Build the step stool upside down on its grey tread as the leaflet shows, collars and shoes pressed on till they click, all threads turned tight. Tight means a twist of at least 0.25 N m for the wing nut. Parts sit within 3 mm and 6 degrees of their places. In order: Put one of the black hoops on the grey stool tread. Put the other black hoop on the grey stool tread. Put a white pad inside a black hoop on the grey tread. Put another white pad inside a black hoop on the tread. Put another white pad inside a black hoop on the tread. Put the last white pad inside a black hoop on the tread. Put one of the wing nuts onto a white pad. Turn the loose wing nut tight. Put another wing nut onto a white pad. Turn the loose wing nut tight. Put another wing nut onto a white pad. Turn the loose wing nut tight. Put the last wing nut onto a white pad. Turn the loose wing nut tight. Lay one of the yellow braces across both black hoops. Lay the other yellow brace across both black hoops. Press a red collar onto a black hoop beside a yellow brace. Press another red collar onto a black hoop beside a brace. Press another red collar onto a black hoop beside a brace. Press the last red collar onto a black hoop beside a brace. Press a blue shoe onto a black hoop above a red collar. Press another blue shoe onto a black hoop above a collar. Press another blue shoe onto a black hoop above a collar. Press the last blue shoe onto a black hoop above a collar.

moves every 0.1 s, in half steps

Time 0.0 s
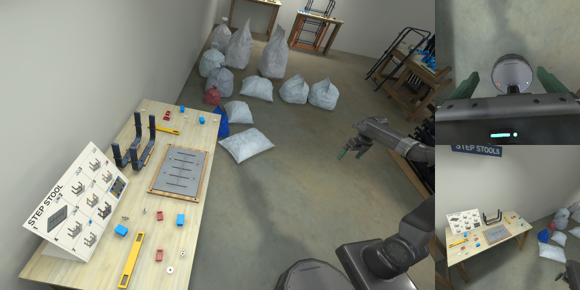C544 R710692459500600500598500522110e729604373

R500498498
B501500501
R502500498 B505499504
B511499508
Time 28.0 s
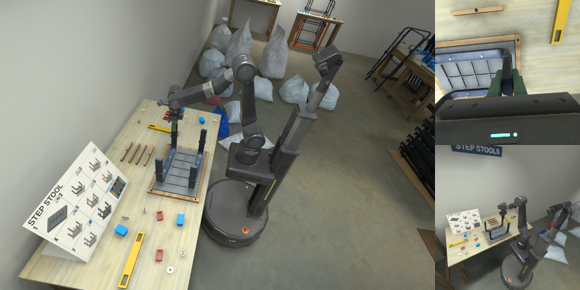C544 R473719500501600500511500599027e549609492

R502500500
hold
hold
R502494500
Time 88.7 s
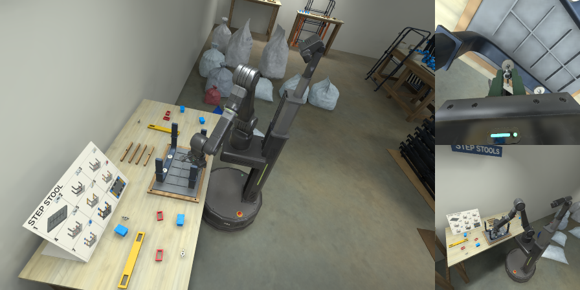C544 R511747446500600501436499577015e552615484

R500532502
R500520502
R500508502
hold
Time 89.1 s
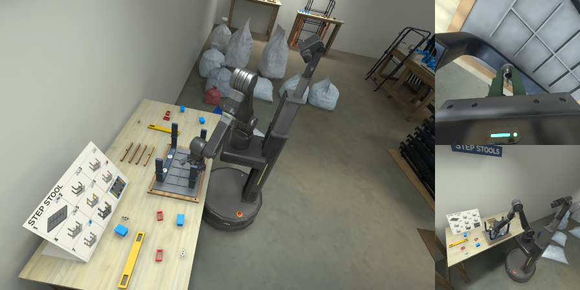C544 R510752446500600500436500577015e550617480

hold
R500500502500540500500
R500500502500578500500
R500500502500592500500
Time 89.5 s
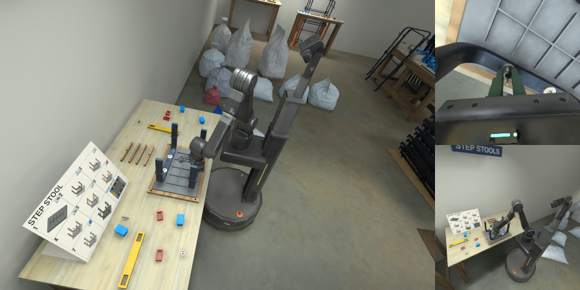C544 R510752446500600500461500592015e550617480

R500500502500592500500
R500500502500592500500
R500500502500594500500
R500500502500594502500
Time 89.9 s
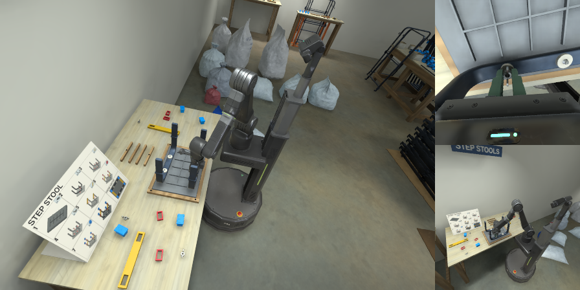C544 R510752446500600500529500596015e550617480

R500500502500586502500
R500500502500554500500
hold
hold
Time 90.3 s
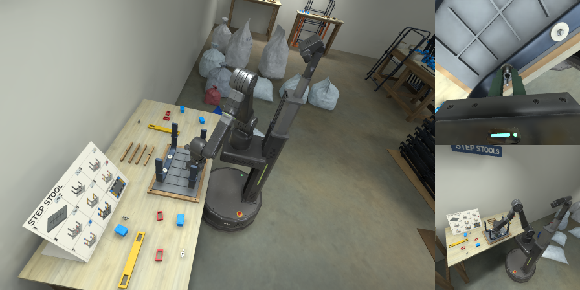C544 R510752446500600500565500576015e550617480

hold
R500500504500500500525
hold
hold
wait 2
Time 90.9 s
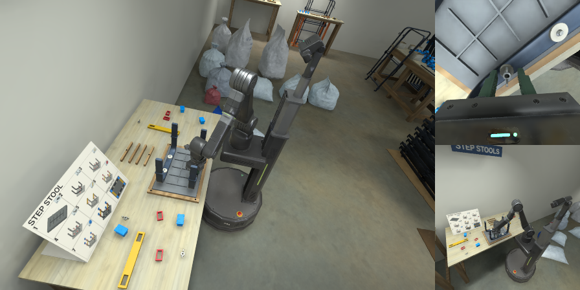C544 R510753447500600500565500576040e550617480

hold
R502492500
R500482500
R494480515500496500500
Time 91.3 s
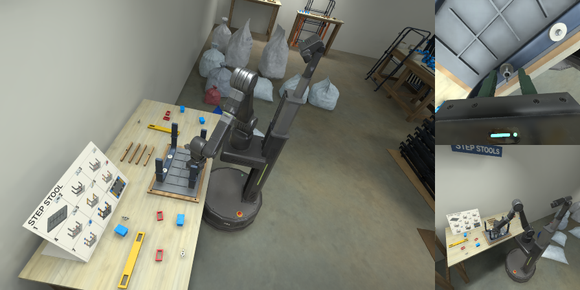C544 R510751446500600500565500576040e550617481

R484490540500486500500
R490498553500480500500
R507500549500480500500
R530498531500480500500
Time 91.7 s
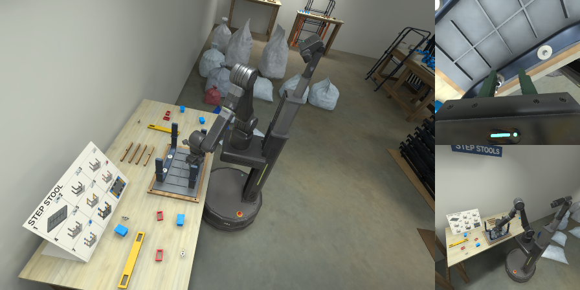C544 R509750455500600500555500583040e550614487

R547498511500478500500
R551500488500478500500
R539500468500478500500
R516500458500478500500
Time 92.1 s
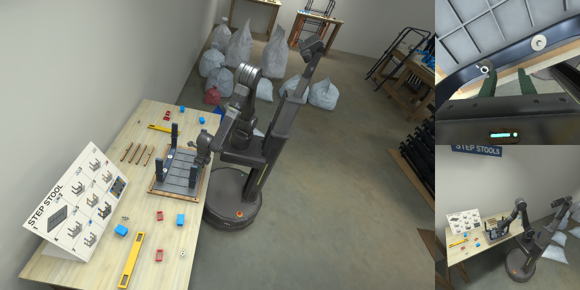C544 R518750454500600500541500591040e555613486

R488500459500480500500
R463500472500480498500
R445498490498478498500
R441498512498478500500
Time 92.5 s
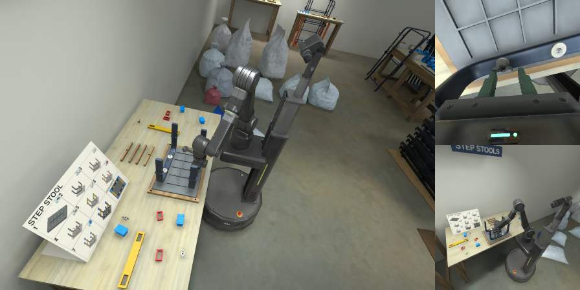C544 R512750448501600501526499597040e551616483

R449500534498480502500
R475500545500480500500
R503498546500480500500
R528500535500478502500
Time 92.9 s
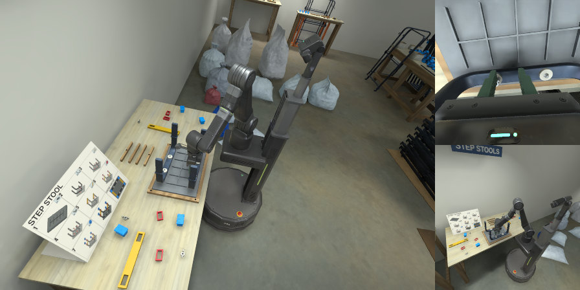C544 R506750455500600500510500599040e548615486

R548500519500478502500
R552498496500480500500
R544500477502480498500
R518500462500478500500
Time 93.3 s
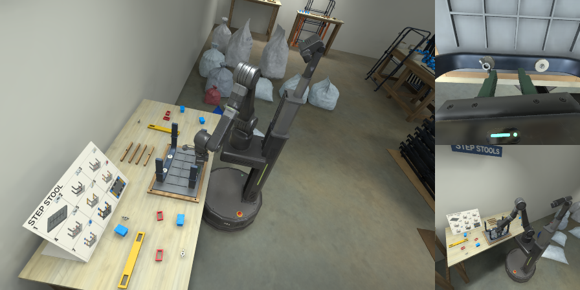C544 R515750455500600500495500600040e553613486

R489500457500478500500
R464500464500478498500
R445500476500478498500
R439498499498480500500
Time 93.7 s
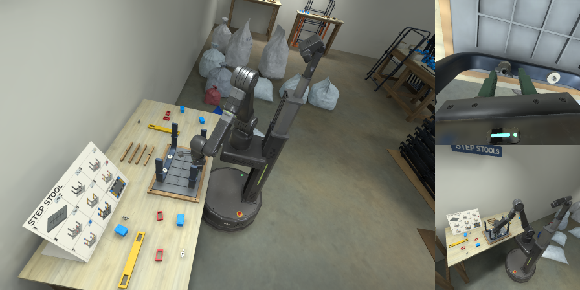C544 R511750448500600501480499598040e550616482

R448498522498480502500
R474500539500480500500
R503500546500480500500
R527500541500480502500
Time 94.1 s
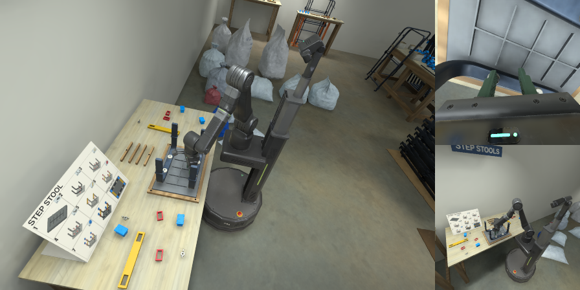C544 R503750454500600500463500593040e546616485

R545498527500478502500
R551500507500478500500
R542498483500478500500
R520500462500480500500
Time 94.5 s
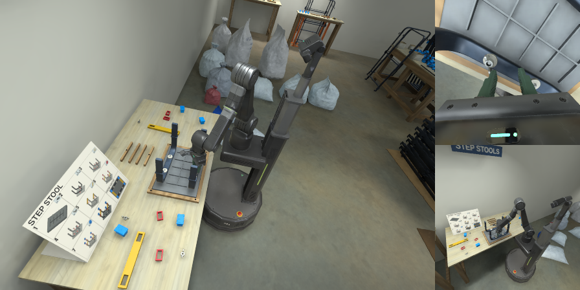C544 R512750455499600500449500586039e551614486

R495500450500480498500
R471500453500478498500
R450500465500478500500
R444500488500480500500
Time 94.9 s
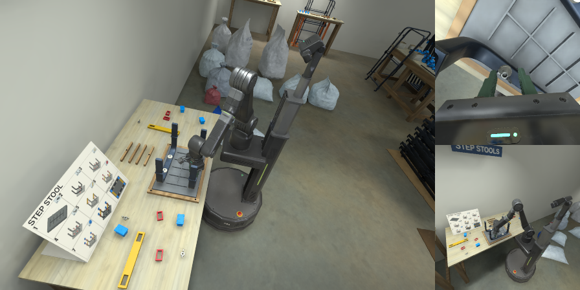C544 R507751446500600500435500576040e549617481

R453500515500480500500
R474498535498480500500
R497498547498478500500
R521498546500478502500
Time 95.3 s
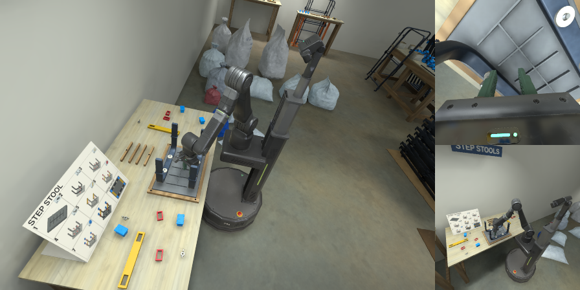C544 R501751451500600499424501565040e545617484

R540500536502480502500
R548500513500480500500
R543500485500478500500
R522500463500478500500
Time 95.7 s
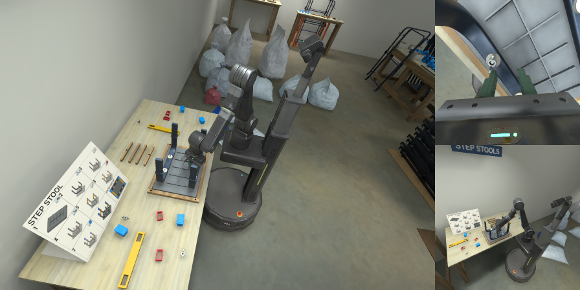C544 R508751455500600500416500554039e550615485

R497498452500478500500
R490500459500484498500
R504500479
R514506497
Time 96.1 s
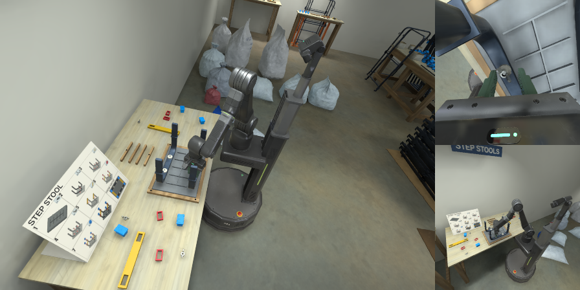C544 R509751446500600501409500542040e550617481

R510512503
R504514502
hold
hold
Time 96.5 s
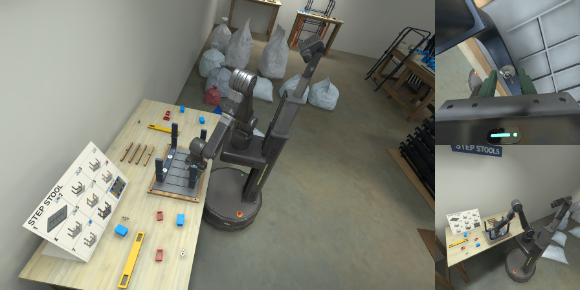C544 R510754446500600500410500543040e549618480

hold
R500498502500500502460
hold
R500500502
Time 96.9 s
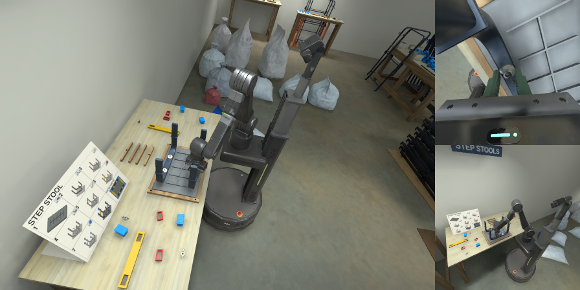C544 R510753446500600500410499543027e550618480

hold
R500500502
hold
R500500502500518500500
R500500502500554500500
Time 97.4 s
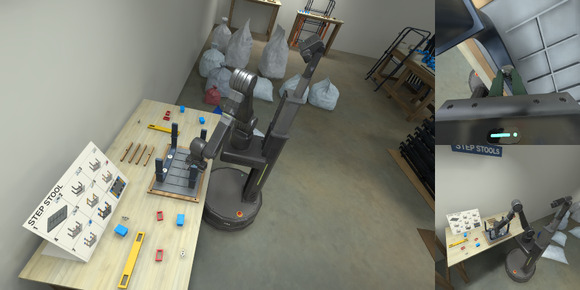C544 R510753446500600500412499547014e550618480

R500500502500580500500
R500500502500588500500
R500500502500588500500
R500500502500588500500
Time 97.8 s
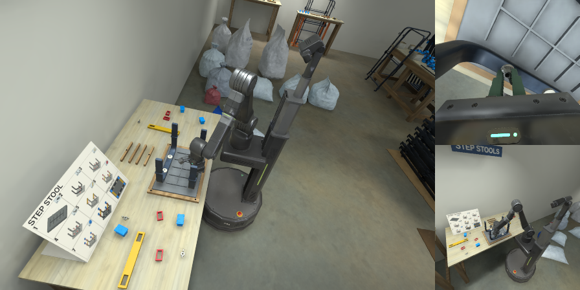C544 R510753446500600500456500590014e549618480

R500500502500588500500
R500500502500588500500
R498500502500570500500
R500500502500536500500
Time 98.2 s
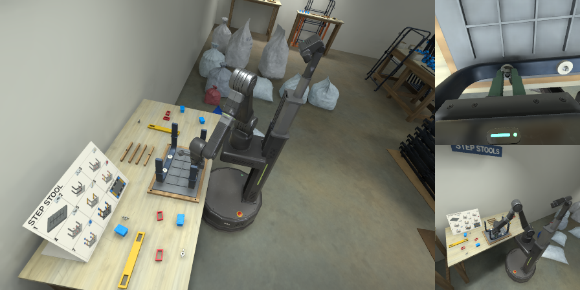C544 R510753446500600500514500599014e549618480

hold
hold
R500500502500504502528
hold
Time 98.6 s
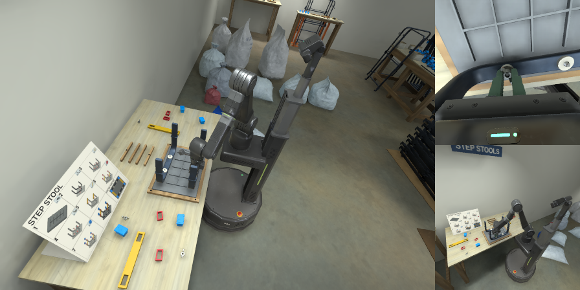C544 R510753446500600500518500598014e549618480

hold
R500500504500502500500
hold
hold
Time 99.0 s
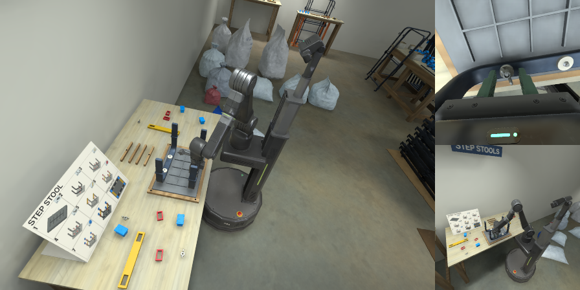C544 R510754447500600500519500598042e549618480

R500494500
R500474500
R500448502
R497418506500496500500
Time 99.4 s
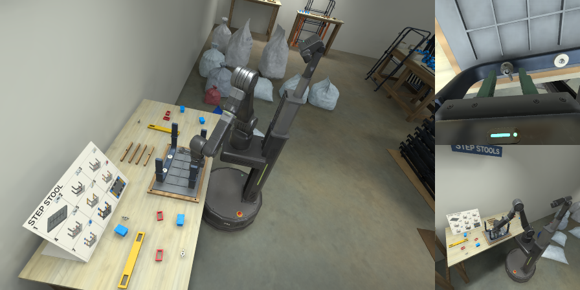C544 R510748446500600500519500598042e552615484

R491394511500492500500
R484386518500490500500
R475388529500488500500
R460398543500486500500
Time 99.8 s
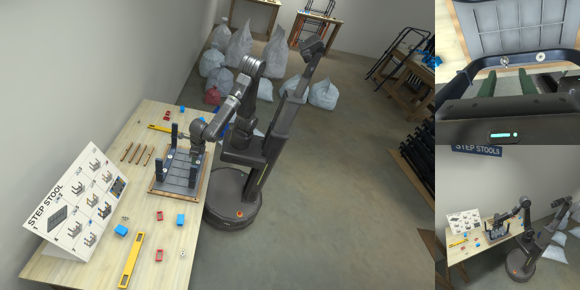C544 R508727449500600500513500599042e559607499

R449408552500482500500
R440422563502478500500
R431434572502476500500
R426448578500472500500
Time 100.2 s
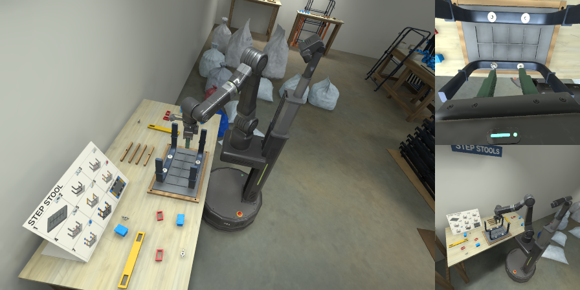C544 R494707463500600500496500600042e561604510

R422460583500468500500
R421472585500466500500
R419482585502466500500
R417488587502464502500
